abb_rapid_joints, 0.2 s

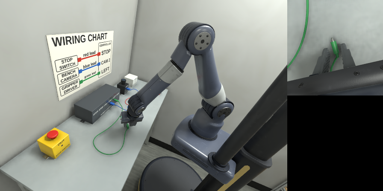R joints -47 46 101 -36 35 109, 396 251 26, 29 -19 -94, -53 -85 1, 26. Torso joints 524. Base. Camera 62 679 576, 46 -72 -53, -76 -62 18
MoveAbsJ [-47.0,45.8,101.3,-36.3,34.6,109.2], vmax, fine, tool0;
g_MoveTo 26.4;
Set_torso [524.4];
Set_base [0.0,0.0,0.0];

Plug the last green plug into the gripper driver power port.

MoveAbsJ [-46.5,47.3,101.2,-37.6,33.3,110.4], vmax, fine, tool0;
